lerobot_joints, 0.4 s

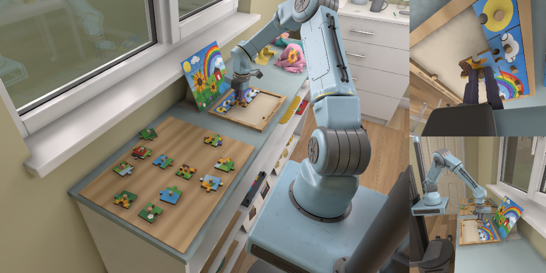R joints 60 50 30 96 -48 50 -100, 475 -358 866, 0 0 -100, 96 -27 0, 11. Torso joints 530. Base. Camera 72 604 1504, 40 -67 -63, -86 -51 0
{"j1.pos": 60.1, "j2.pos": 50.4, "j3.pos": 29.8, "j4.pos": 96.3, "j5.pos": -47.6, "j6.pos": 49.6, "j7.pos": -100.4, "grip.pos": 15, "t1.pos": 530.0, "forward.pos": 0.0, "left.pos": 0.0, "turn_left.pos": 0.0}

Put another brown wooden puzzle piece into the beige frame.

{"j1.pos": 60.3, "j2.pos": 52.7, "j3.pos": 30.1, "j4.pos": 96.0, "j5.pos": -49.8, "j6.pos": 48.1, "j7.pos": -98.6, "grip.pos": 10, "t1.pos": 529.9, "forward.pos": 0.0, "left.pos": -0.1, "turn_left.pos": 0.0}
